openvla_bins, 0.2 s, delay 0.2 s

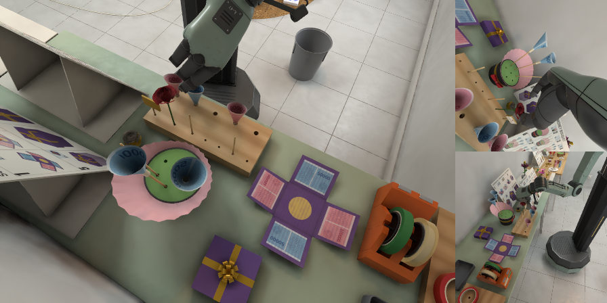R -69 -154 502, -54 22 81, -37 81 -46, 30, tips 20 22 149, 20 90 150, 8 52 90, -13 49 80. Camera 1369, 4 -46 -89

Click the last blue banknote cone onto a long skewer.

136 123 153 130 128 127 65 128 128 128 128 128 128 128 128 128 128 128 128
